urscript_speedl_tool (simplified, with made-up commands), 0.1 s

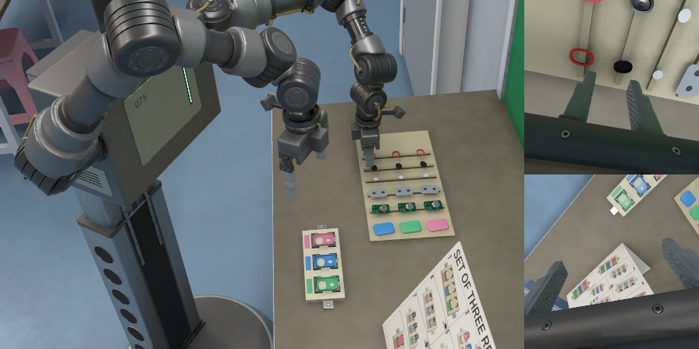R -15 928 995, 0 100 0, 52 0 85, 110. L 150 1298 1434, 0 100 0, 0 0 -100, 36. Camera 1349, -7 68 73, 99 11 0

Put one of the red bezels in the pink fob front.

right: speedl(in_tool([0.000, 0.000, 0.000, 0.00, 0.00, 0.00]), a=5)
right: rq_move(0)
left: speedl(in_tool([0.034, -0.096, 0.015, 0.00, 0.00, 0.00]), a=5)
left: rq_move(170)
